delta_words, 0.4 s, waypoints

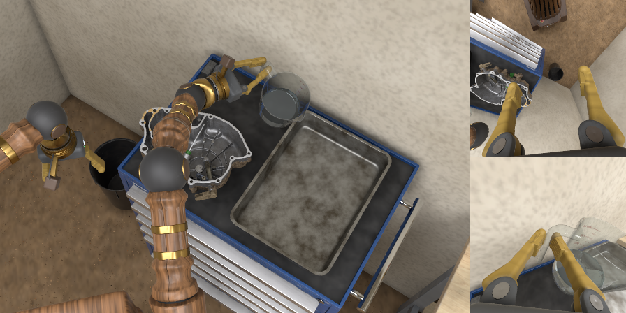R 92 1145 823, 84 12 53, 50 23 -84, 9. L -325 1096 515, -1 100 0, -98 -1 -21, 100. Camera 1377, 2 89 45, 100 -2 0

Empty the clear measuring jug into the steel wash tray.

R right 62 up 13 near 58 tipaway 13 cw 12 tipleft 7 close 9 L near 1 tipaway 0
